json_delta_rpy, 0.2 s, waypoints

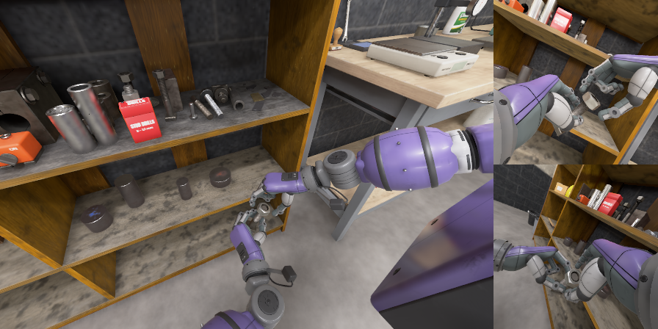R 452 -282 628, 17 31 -94, 73 60 33, 33, tips 14 14 124, 15 80 126, 7 44 74, -10 40 65. L 460 -267 585, 48 -81 -33, -86 -37 -35, 12, tips 15 -33 124, 23 -59 125, 6 -60 125, -10 -43 56. Head -36 42. Camera 215 -49 1084, 60 -44 -67, -59 -81 0

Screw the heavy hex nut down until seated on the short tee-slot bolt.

{"right": {"position": {"x": 0.1, "y": 1.1, "z": 0.6}, "rotation": {"roll": -4.2, "pitch": -4.4, "yaw": 16.5}, "thumb": {"thumb_x": 0.1, "thumb_y": -0.4, "thumb_z": 0.0}, "index": {"index_x": 0.0, "index_y": 0.6, "index_z": -0.5}, "middle": {"middle_x": 0.0, "middle_y": 0.0, "middle_z": 0.1}, "ring": {"ring_x": -0.2, "ring_y": 0.1, "ring_z": 0.0}}, "left": {"position": {"x": -0.2, "y": 0.1, "z": 0.8}, "grip": 0.00, "thumb": {"thumb_x": 3.9, "thumb_y": -24.5, "thumb_z": -9.7}, "index": {"index_x": -2.1, "index_y": 11.8, "index_z": -4.5}, "middle": {"middle_x": -0.4, "middle_y": 9.8, "middle_z": -5.2}, "ring": {"ring_x": 0.0, "ring_y": -0.1, "ring_z": 0.0}}}
